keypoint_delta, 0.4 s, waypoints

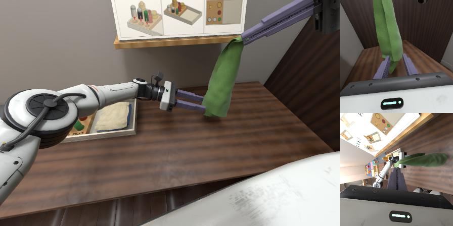R 191 103 339, -77 60 20, 57 80 -18, 2. L 131 358 367, 97 24 -8, -8 0 -100, 46. Base. Head -19 49. Camera 1301, 0 75 66, 100 0 0

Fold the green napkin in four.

R500499500502504499497497500 L516503498501500502500500502 B500500500 E501500
